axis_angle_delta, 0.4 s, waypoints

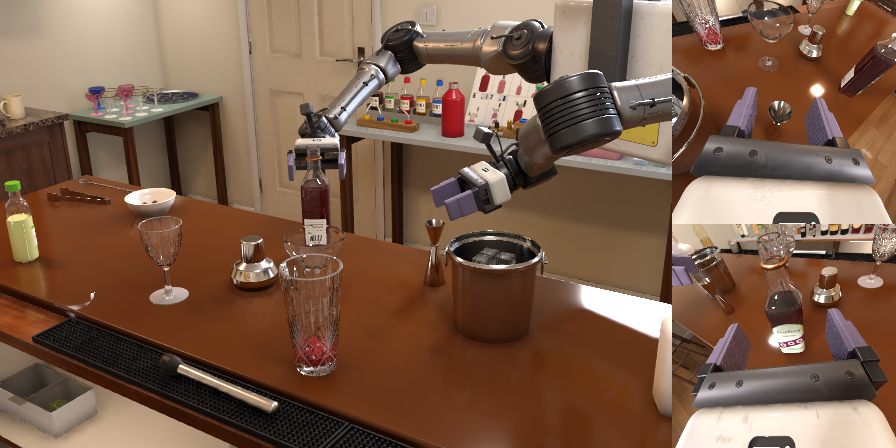R 455 -437 150, 57 80 -18, 82 -58 0, 94. L 396 -99 157, 89 -34 -31, -35 -94 0, 61. Base. Camera 1285 892 629, -51 -78 -36, -83 56 -4

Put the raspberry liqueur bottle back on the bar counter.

right position: 2.2 3.3 -4.2; rotation: -0.02 -0.01 -1.00 1.3
left position: 1.2 -0.4 -5.4
base: 0.0 0.0 0.0
